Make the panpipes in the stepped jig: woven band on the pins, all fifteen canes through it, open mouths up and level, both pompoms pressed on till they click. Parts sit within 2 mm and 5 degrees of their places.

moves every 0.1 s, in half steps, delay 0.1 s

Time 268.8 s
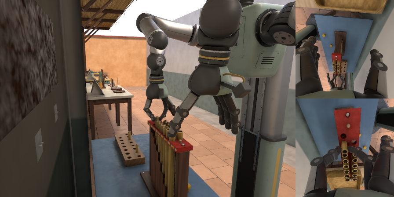C512 R511561445503600501595497531012t500484644i523588640m500513646r477582643e498454510 L532537355496599516405501470126t500576645i523426647m500426647r477426647e607449332

R503516501
hold
hold
R502500504
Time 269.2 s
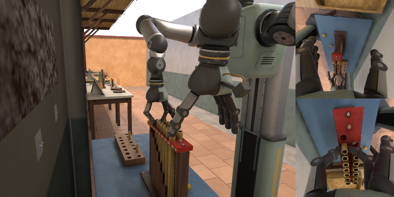C512 R511564445503600501595497532012t500484644i523588640m500513646r477582643e498456510 L532537355495599516405501470126t500576645i523426647m500426647r477426647e607449332

hold
Rt500502500m500497499
R502498504t500499500m500499500
R502496504m500501500
R501494502
R501488502t500499500m500501500
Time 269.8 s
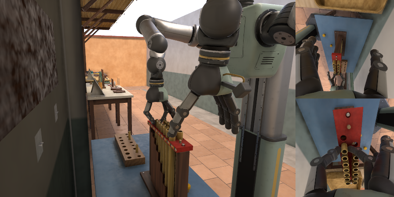C512 R511563445503600501595497532014t500483644i523588640m500514646r477582643e498456510 L532537355496599517405501470126t500576645i523426647m500426647r477426647e607449332

R501480502m500501500
R502466504t500495500i500501499m500505500r500501499
R501450508500502500500t500492500i500507495m500508500r500510494
R495452519500506500500i500510493m500508500r500513492
